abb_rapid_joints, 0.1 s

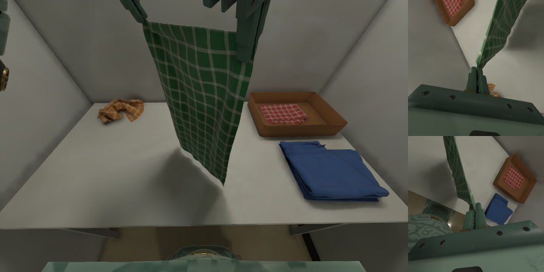R joints 147 19 -89 104 162 -127 81, 376 -63 487, 37 -14 -92, 67 -65 36, 2. L joints 109 25 -48 76 139 -142 -26, 560 145 504, 35 -32 -88, -66 59 -47, 2. Torso joints 320. Base. Head 0 49. Camera 151 0 553, 66 0 -75, 0 -100 0
T_ROB_R: MoveAbsJ [147.4,19.4,-89.1,103.6,162.0,-126.5,81.1], vmax, fine, tool0;
T_ROB_R: g_MoveTo 1.9;
T_ROB_L: MoveAbsJ [109.2,25.0,-48.3,75.7,138.8,-141.6,-25.7], vmax, fine, tool0;
T_ROB_L: g_MoveTo 2.2;
Set_torso [319.6];
Set_base [0.0,0.0,0.0];
Set_head [-0.1,48.7];

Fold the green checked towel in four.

T_ROB_R: MoveAbsJ [147.0,19.5,-89.0,104.2,161.5,-126.1,81.2], vmax, fine, tool0;
T_ROB_R: g_MoveTo 0.4;
T_ROB_L: MoveAbsJ [108.5,25.2,-48.2,76.7,138.3,-141.3,-25.7], vmax, fine, tool0;
T_ROB_L: g_MoveTo 4.8;
